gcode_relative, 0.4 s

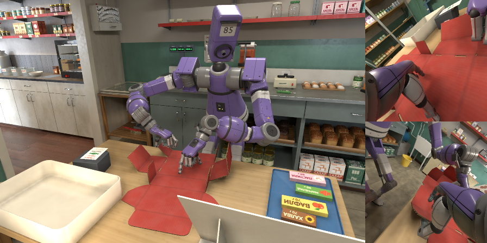R 408 -183 29, -2 9 -100, -12 99 9, 30, tips 16 16 107, 16 78 108, 6 43 74, -10 40 66. L 507 -18 12, 1 -1 -100, -89 46 -2, 75, tips 15 15 122, 16 -105 124, 6 -43 74, -10 -40 66. Base. Camera 1382 333 580, -86 -37 -34, -39 92 -3

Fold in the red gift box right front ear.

T1 G91 G1 X0.8 Y44.3 Z21.3 A6.6 B0.3 C-11.3 S29.3
T2 G91 G1 X0.0 Y0.0 Z0.0 A0.0 B0.0 C0.0 S59.5
T2 M100 (thumb) -0.8 -3.0 0.5
